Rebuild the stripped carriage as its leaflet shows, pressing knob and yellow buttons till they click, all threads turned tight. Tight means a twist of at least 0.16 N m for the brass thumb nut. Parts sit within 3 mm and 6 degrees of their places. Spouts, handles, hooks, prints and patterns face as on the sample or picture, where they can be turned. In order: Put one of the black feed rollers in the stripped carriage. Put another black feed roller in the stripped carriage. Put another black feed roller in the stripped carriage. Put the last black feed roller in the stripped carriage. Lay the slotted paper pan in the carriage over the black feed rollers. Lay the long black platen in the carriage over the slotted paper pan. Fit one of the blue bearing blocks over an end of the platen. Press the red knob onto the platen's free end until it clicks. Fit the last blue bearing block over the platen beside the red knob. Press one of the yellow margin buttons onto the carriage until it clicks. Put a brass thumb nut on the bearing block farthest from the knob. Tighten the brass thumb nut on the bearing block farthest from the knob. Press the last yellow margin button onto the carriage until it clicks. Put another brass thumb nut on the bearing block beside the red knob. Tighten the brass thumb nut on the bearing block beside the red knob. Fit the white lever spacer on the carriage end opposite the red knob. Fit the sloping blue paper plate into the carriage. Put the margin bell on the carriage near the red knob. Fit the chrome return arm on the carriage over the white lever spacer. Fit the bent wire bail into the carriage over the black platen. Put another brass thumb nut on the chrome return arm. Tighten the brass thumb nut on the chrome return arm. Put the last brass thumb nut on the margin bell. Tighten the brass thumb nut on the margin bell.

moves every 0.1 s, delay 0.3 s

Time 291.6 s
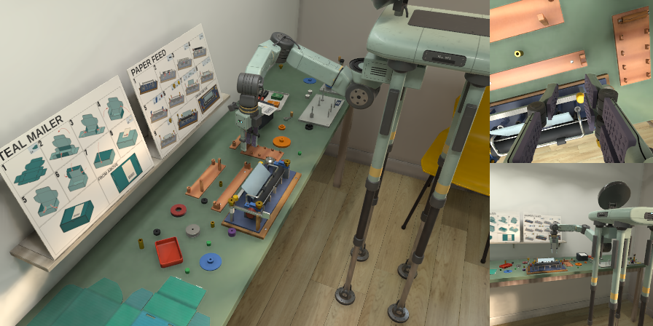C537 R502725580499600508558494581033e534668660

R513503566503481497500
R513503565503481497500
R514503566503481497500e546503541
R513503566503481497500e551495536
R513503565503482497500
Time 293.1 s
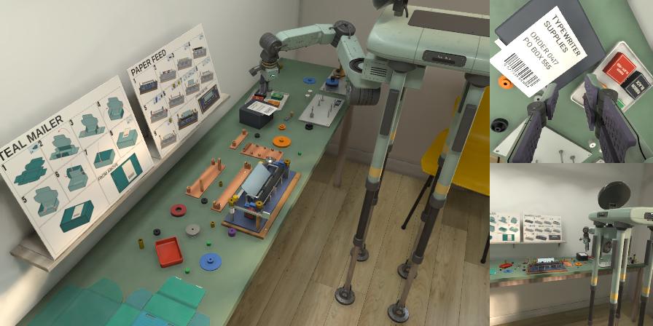C537 R524729686498598521457480588033e607677710

R513502564504481495500
R513503564504481495500
R512503565503481496500
R512503563503482496500
R513503565504482495500e507506500
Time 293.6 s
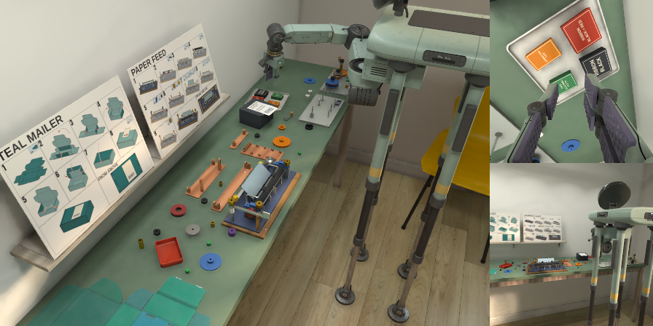C537 R531731722498597525428481567033e622680710

R512502565504482495500e501506501
R512503565504482495500e498504501
R512503564504482495500e493504502
R511503564504482495500
R510504563504482494500
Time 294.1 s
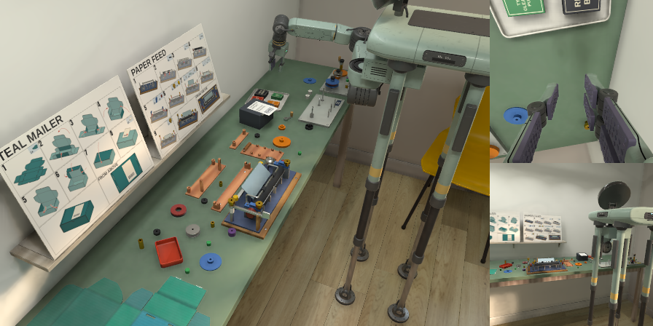C537 R538732757498596529409486539033e625683710

R511506564504482494500
R509511563504482495500
R507516559504484495500
R503523547503487496500
R499527533503491497500
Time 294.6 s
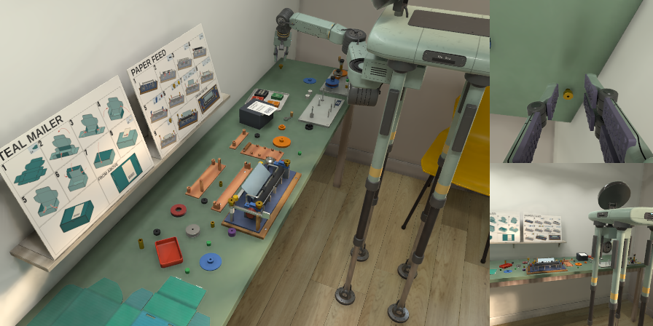C537 R545736792497594533400495506033e614687712

R498524518502495498500
R496517506
R496509501
hold
R498500499501500500500
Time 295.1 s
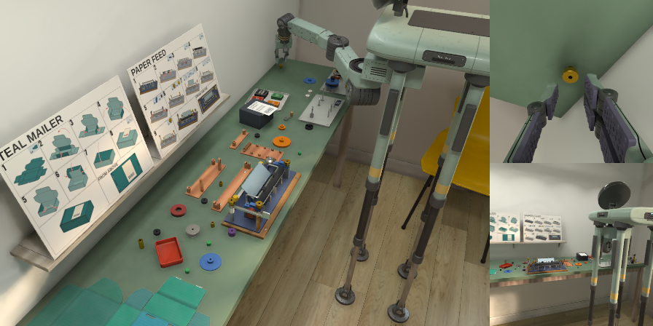C537 R546748808497594535400500491033e600694712

hold
hold
hold
hold
R502506500
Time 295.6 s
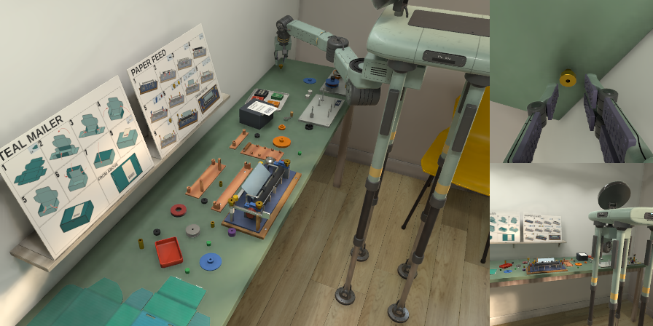C537 R546748807497593536400500491033e600694712

R504512499
R504514499
R501512499
R500507500
hold
R500500500
R500500499500500500484
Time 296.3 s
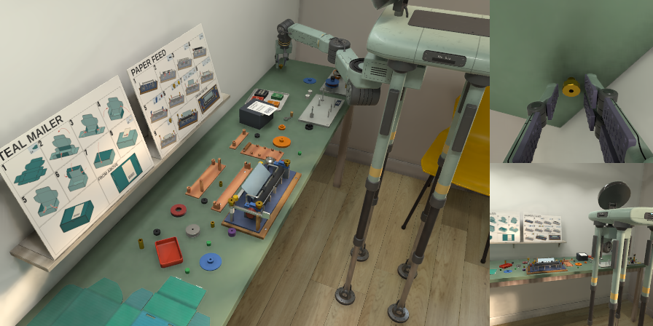C537 R547754807497593536400500491033e602697712

R500500500
hold
hold
hold
hold
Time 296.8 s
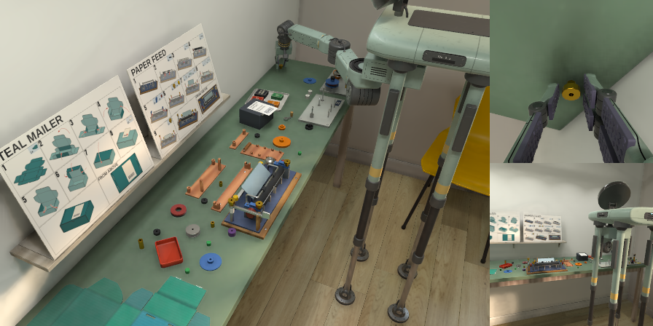C537 R547754807497593536400500491024e602697712

R500500500500500500492
hold
hold
hold
R500490499
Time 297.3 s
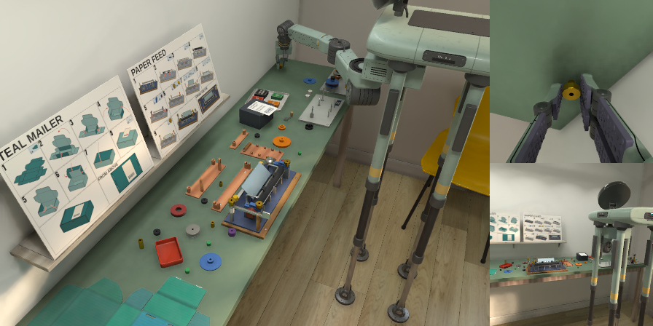C537 R547754807497593536400500491022e602697712

R500480497500499500500
R499468486499495499500
R497462472497491498500
R495463457496487496500
R494470445495483495500
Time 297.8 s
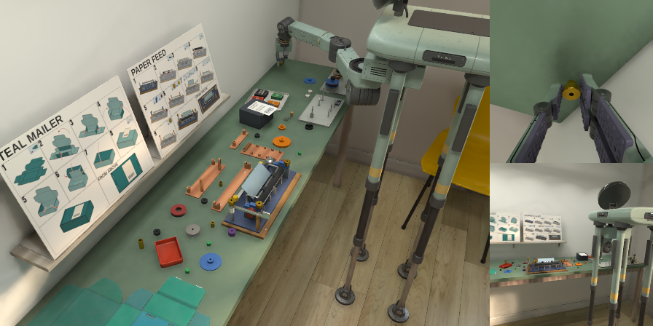C537 R547746805496593535401501488022e606693712

R493479437495480495500e534487496
R493486435494479495500e528492496
R493490434494479495500e523494496
R493493435494479495500
R493495435494479496500
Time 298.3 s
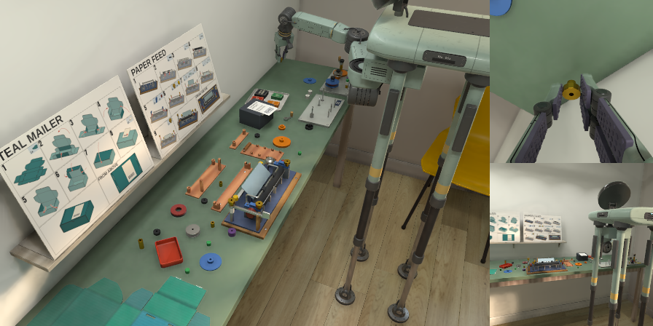C537 R544732776494596528410507457022e623683711

R492496434494478497500
R492497433494478497500
R493497435495479497500
R492496433495478498500
R492496434495478499500
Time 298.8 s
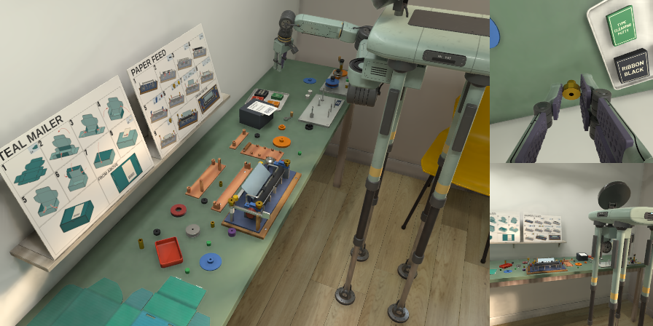C537 R540729741492598517434508426022e632681709

R492497433495477499500
R492497434495478499500
R492496432495478500500
R493496434495478500500
R492497432495477501500
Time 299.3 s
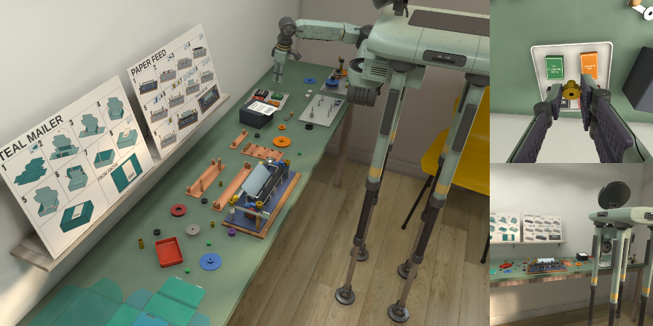C537 R536727705490599506469503405022e631680709

R492497434495478501500
R492496435496478502500
R492496434496478503500
R492497433496478503500
R492497435496479503500
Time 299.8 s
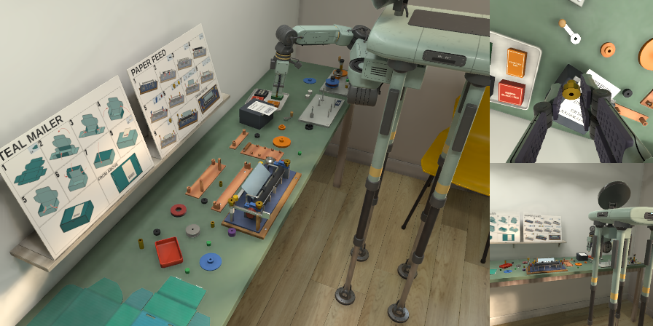C537 R532725670488599495510496401022e620681711

R492496433496478504500
R493496435496479504500e454497495
R493497434496479505500e450495490
R493497433496478506500e446496485
R492499434497478506500
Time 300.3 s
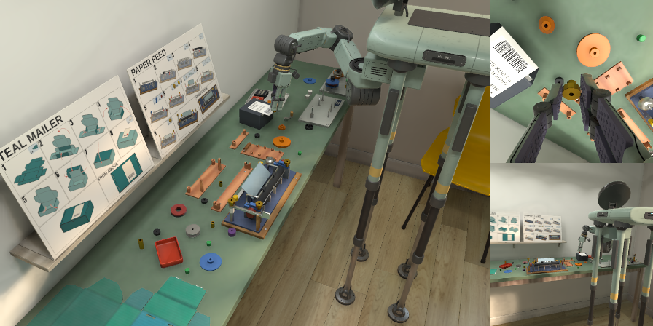C537 R528723634486598484548493413022e596681710

R492503436497479506500
R492508436497480507500
R493513437496481507500
R494521451497485506500
R495527467498490504500
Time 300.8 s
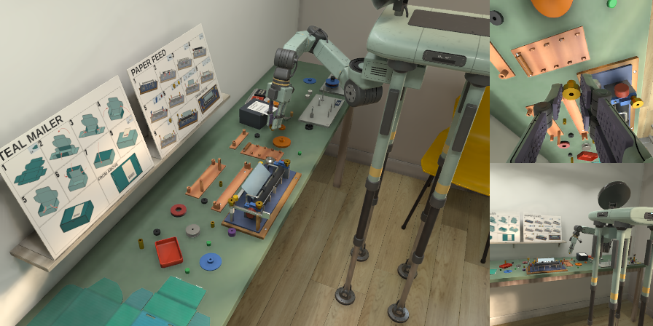C537 R525724598484595474579496439022e565679698

R497524483498494503500
R499518494
R500510500
hold
hold
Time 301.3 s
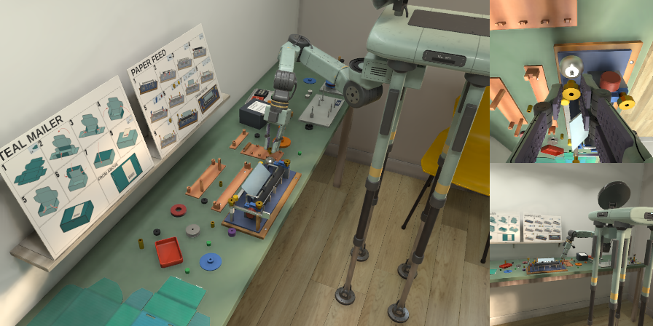C537 R523736582483593468589500454022e553684690

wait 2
R500501500
R500502499
R501504499
R500506500
R500506501
R500505500
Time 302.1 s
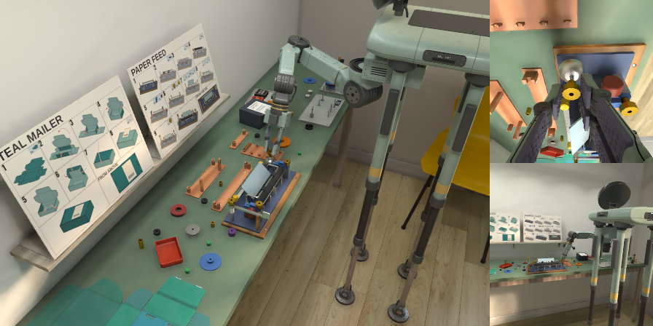C537 R523737582483593468588500453022e552685690

R500504500
R500502500
R500499500
hold
hold
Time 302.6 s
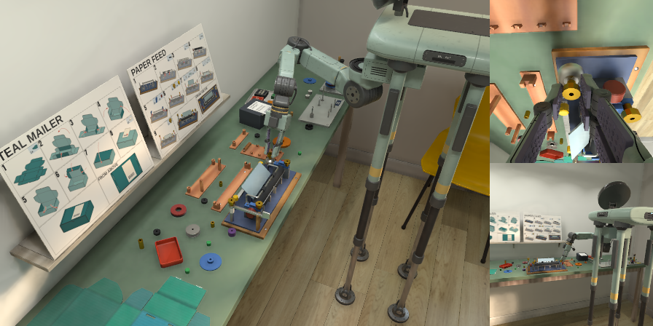C537 R523740582483593468588500453022e552686691

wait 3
R500499500500500500510
R500499500500500500508
hold
hold
R500500500504499498500
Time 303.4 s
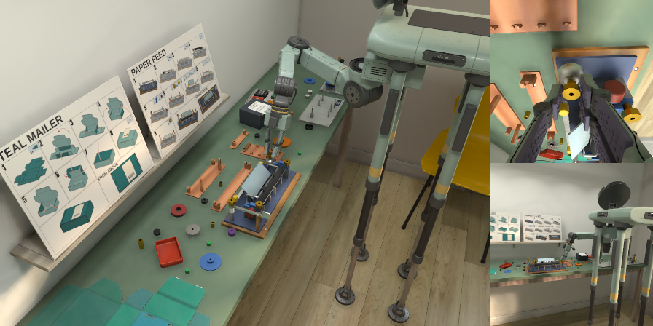C537 R523739582483593468588500453024e552685690

R499500499509498496500
R499500497514496494500
R499499497516495493500
R499499498516496492500
R499500498514496493500
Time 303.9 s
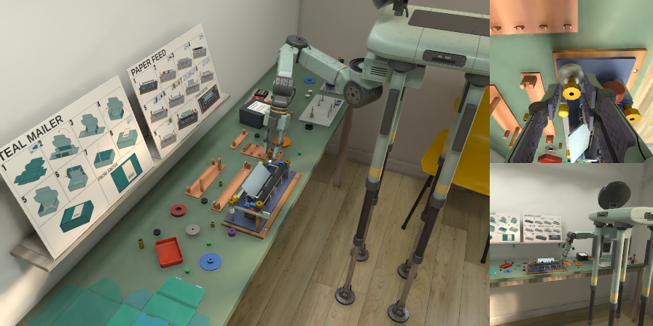C537 R523739582487596476589501455030e546680684

R499500498510497495500
hold
hold
R500500501500500500500
hold
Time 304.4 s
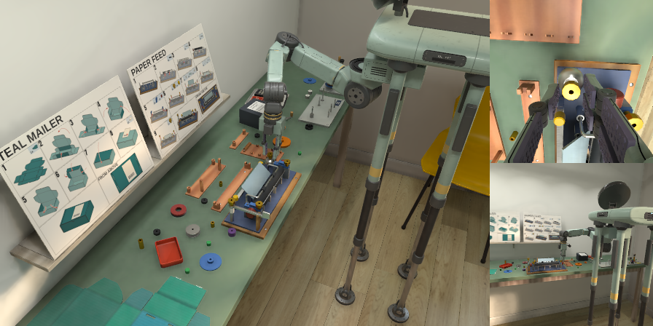C537 R522739581500600500593500462030e538673670

R500500500500507500486
R500500500500520500500
R500500500500534500500
R500500500500546500500
R500500500500552500500e501496499
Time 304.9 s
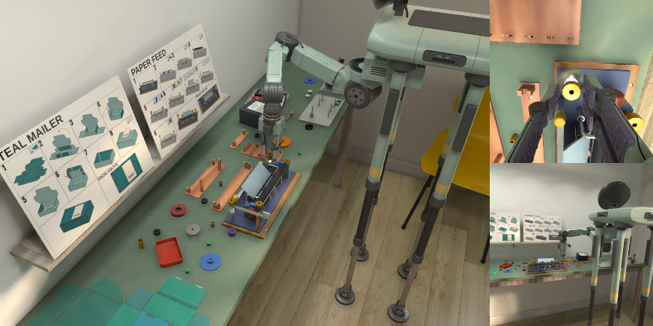C537 R522739581500600500589500455029e538672670

R500500500500553500500e499502499
R500500500500554500492
R500500500500554500500e499502500
R500500500500554500500
R500500500500555500500e500500500
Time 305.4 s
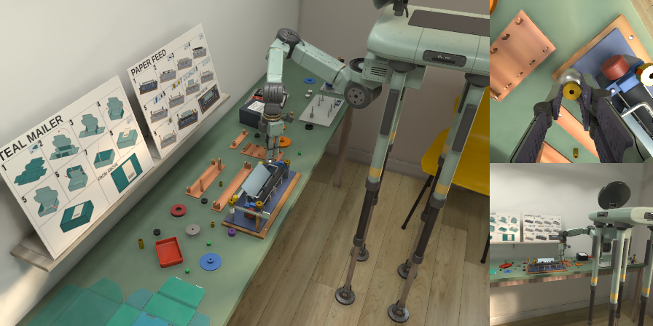C537 R522739581500600500521500402022e539669669

R500500500500555500500e499503501
R500500500499555500500
R500500500499546500500
R499500500500532500500e501497499
R499500500500521500500e497510500
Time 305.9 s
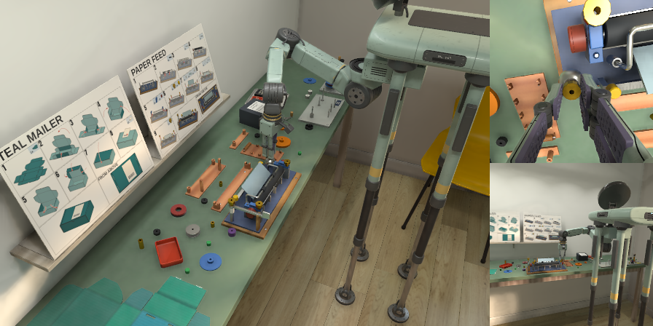C537 R522739581500600500428500431022e539669669

R499500500500518500504e497510501
R499500500500518500500
R499500500500518500500
R499500500500525500500
R499500500500540500500e499502499
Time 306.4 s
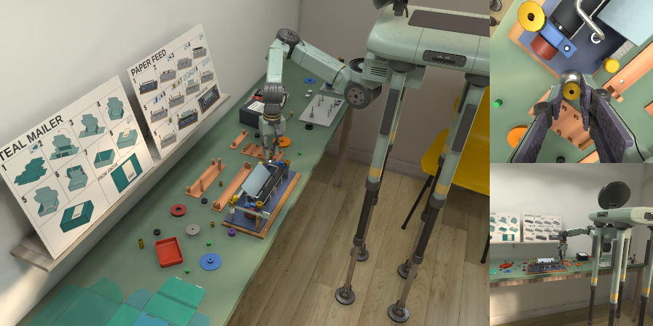C537 R522739581500600500403500477022e539670670

R499500500500550500500e499504501
R499500500500553500500e501496500
R499500500500554500500e499502500
R499500500500554500500
R499500500500554500500e501498500
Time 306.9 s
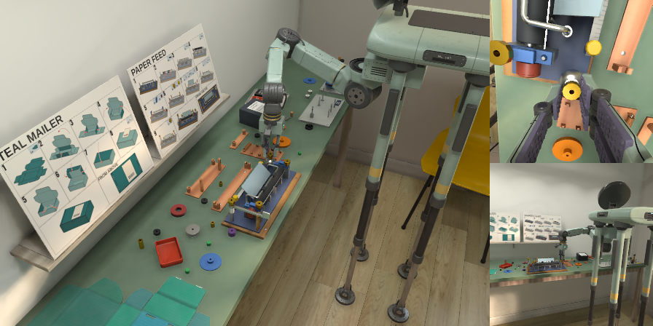C537 R522739581500600500410500544022e539668669

R500500500500555500500e499505501
R500500500500555500500
R500500500500554500500e499503501
R500500500500553500500e499504501
R500500500500555500500e501496500
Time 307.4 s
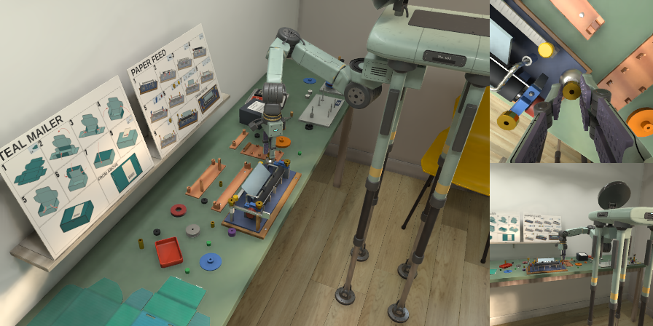C537 R522739581500600500490500600022e539668669

R500500500500555500500e500501501
R500500500500554500500e500501501
R500500500500548500500
R500500500500541500500
R500500500500528500500
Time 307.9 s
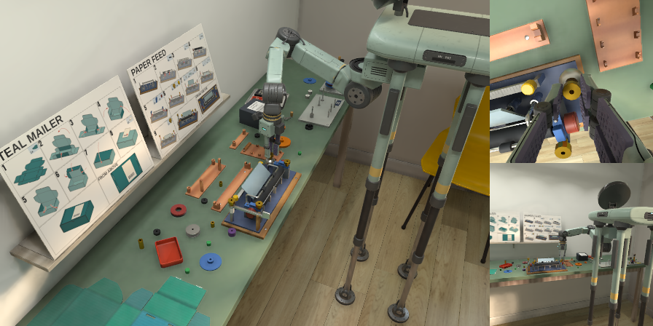C537 R522739581500600500579500561022e539669669

R500500500500512500500
hold
hold
R500500500500486500510
R500500500500471500507
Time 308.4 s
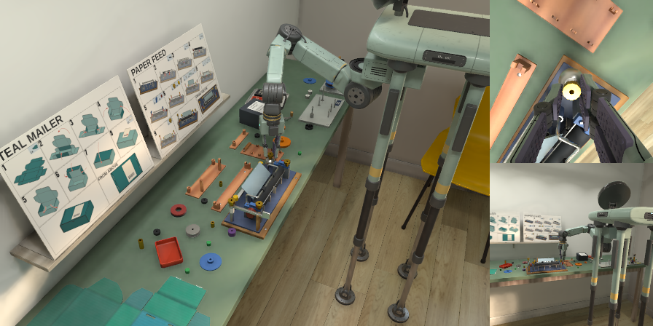C537 R522739581500600500599500513022e540665668

R500500500500459500500e495517504
R501500500500451500500
R500501500500447500500
R500500500500446500500
R500500500500446500500
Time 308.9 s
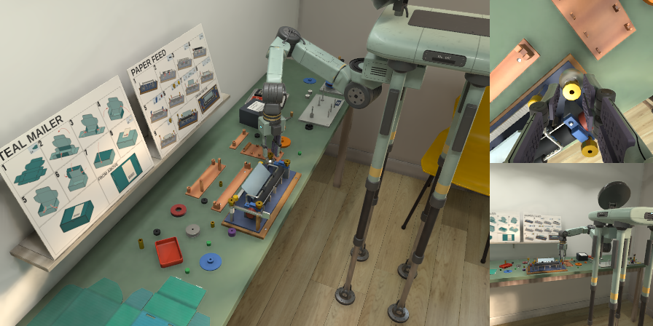C537 R522739581500600500582500557029e538671670

R500500500500445500500
R500500500500445500500e496517501
R500500500500446501500
R500500500500445501500
R500500500500446500500
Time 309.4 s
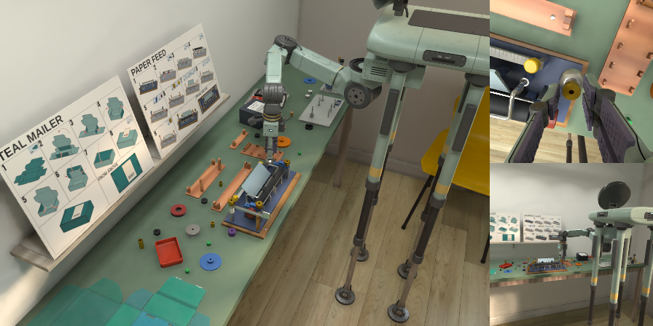C537 R522739581500600500495500600029e536679670

R500500500500446500500
R500501500500446500500e497514499
R500500500501446500500
R500500500501447500500
R500500500500446500500
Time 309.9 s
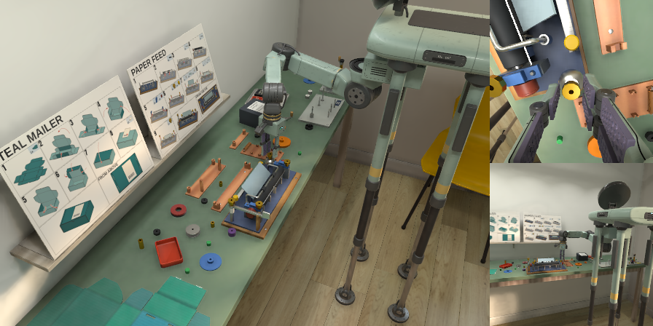C537 R522739581500600499412500547029e535686670

R500500500500446500500e498513499
R500500500500446500500
R500500500500446500500e501495501
R500500500500446500500
R500500500500447501500
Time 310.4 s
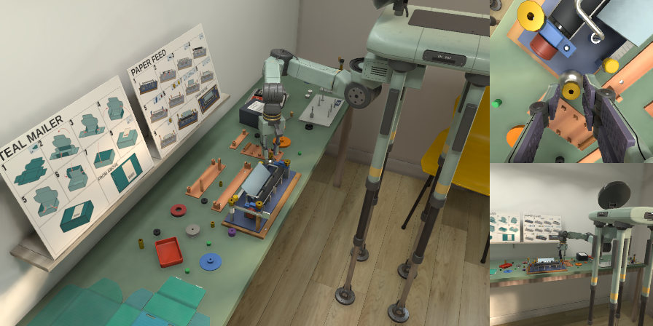C537 R522739581500600500413500451029e534692669

R500501500500454500500
R500500500500468500488
R500499500500494500500
R500500500500521500500
R500501500500540500500
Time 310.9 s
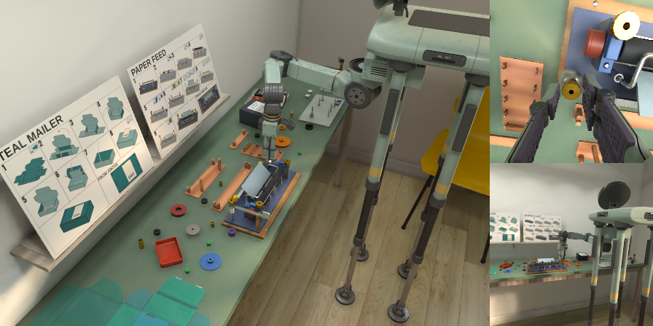C537 R522739581500600500487500401029e534692670

R500501500500549500500
R500501500500553500500
R500501500500554500493
R500501500500554500500
R500501500500554500500
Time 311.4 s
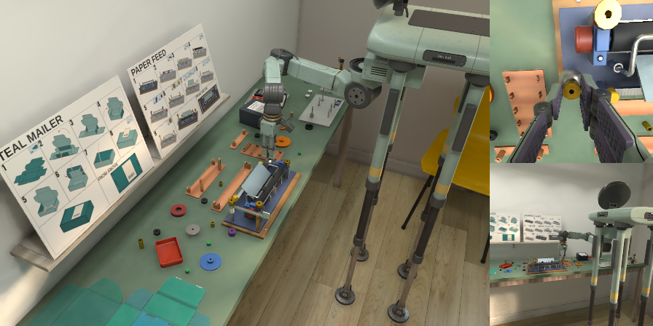C537 R522739581500600500436500423022e534688670

R500501500500555500500
R500500500500554500500
R500500500500555500500
R499501500500554500500
R499501500500554500500e503489501
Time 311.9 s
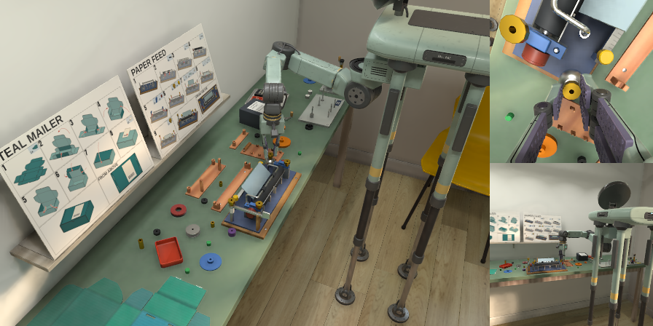C537 R522739581500600500401500514022e536680670

R499501500499555500500
R499501500499554500500
R499500500500554500500
R499500500500554500500
R500500500500555500500e503489499
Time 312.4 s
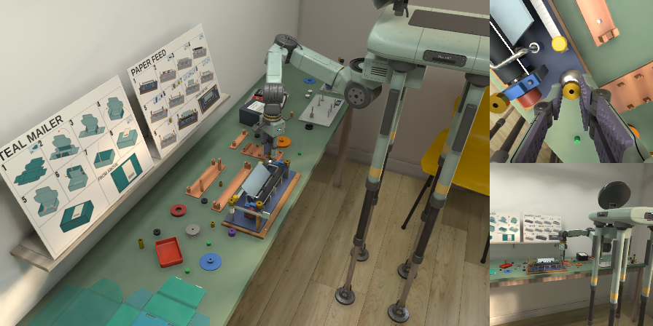C537 R522739581500600500460500592022e538673670

R500500500500554500500e499503501
R500501500500554500500
R500500500500555500500e503490499
R500500500500554500500
R500500501500545500500e504489498
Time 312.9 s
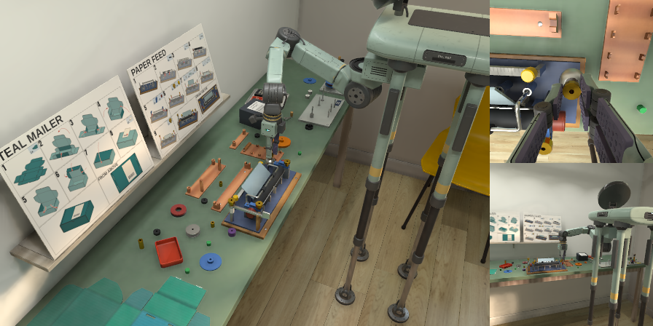C537 R522739581500600500556500583022e539668669

R500500500500534500500e499505502
R500500500500520500500
hold
hold
hold
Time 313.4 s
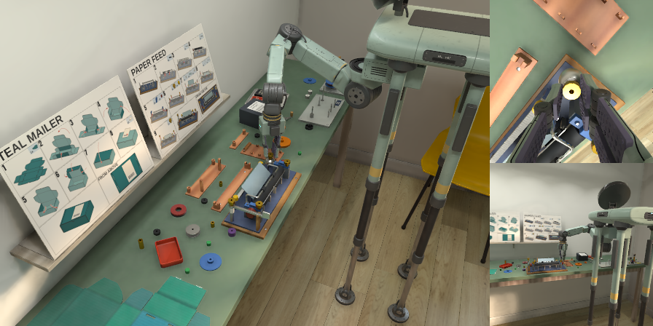C537 R522739581500600500599500515022e540666669

R500501501500486500510e498509503
R500501501500471500507
R500501500500458500500
R500500500500450500500
R500500500500447500500
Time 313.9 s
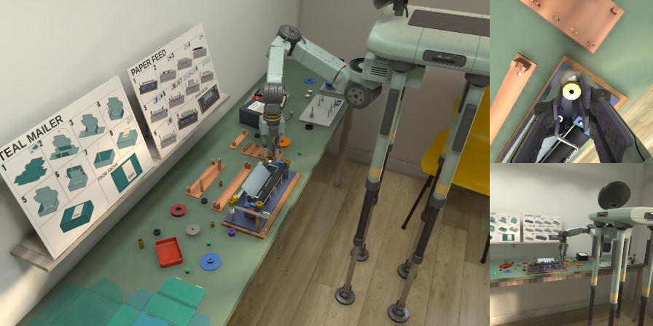C537 R522739581500600500596500526024e539669669

R500500500500446500500e495518501
R500500500500445500500
R500500500500446500500
R500500500500447500500
R500500499500445500500
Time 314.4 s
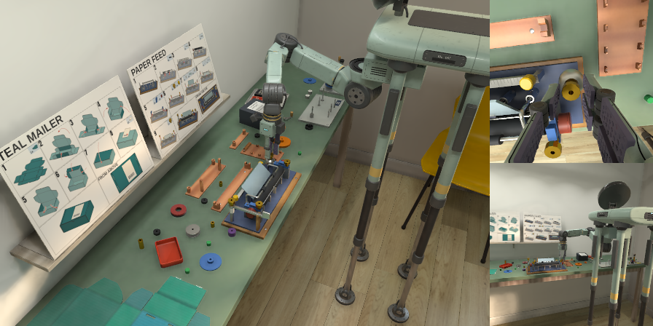C537 R522739581500600500534500594029e537678670

R500500500500445500500
R500500500500445501500e497515500
R500500500500445501500
R500501500500446500500
R500500500500445500500
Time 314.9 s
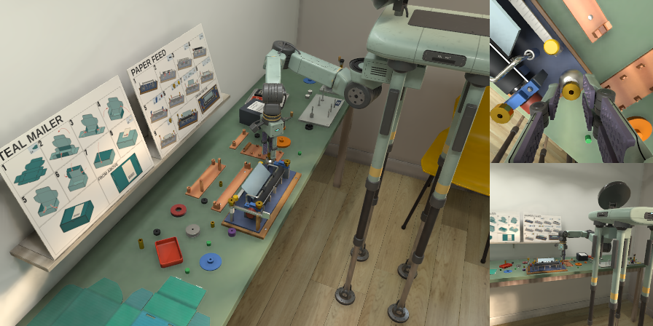C537 R522739581500600500439500579029e535685670

R500500500500446500500
R500500500501445500500e497513498
R500500500500445500500
R500500500500445500500e499504498
R500500500500446501500e502490502
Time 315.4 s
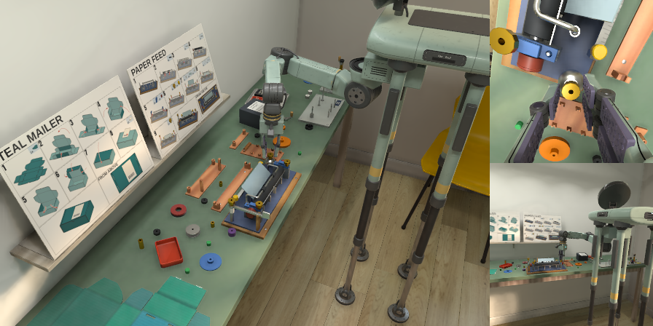C537 R522739581500600500401500490029e534691670

R501500500500445500500
R500500500500447500500
R500500500500455500500
R500500500500468500488
R500500500500494500500
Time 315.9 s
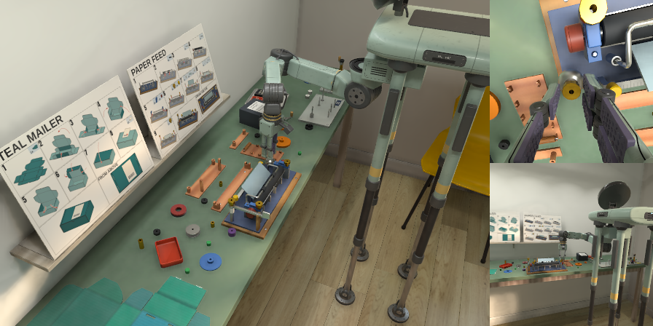C537 R522739581500600500457500410029e534691670

R500500500500521500500
R500500500500540500500
R500500500500550500500
R500500500500554500492
R500500500500555500500
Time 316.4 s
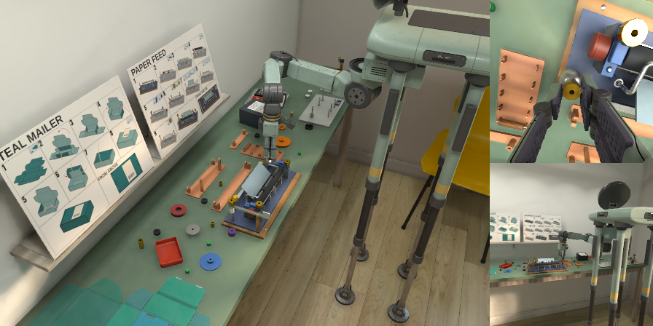C537 R522739581500600500471500404022e534690670

R500500500500554500500e501492499
R500500500500555500504
R500500500500555500500
R499500500500555500500
R499500500500554500500
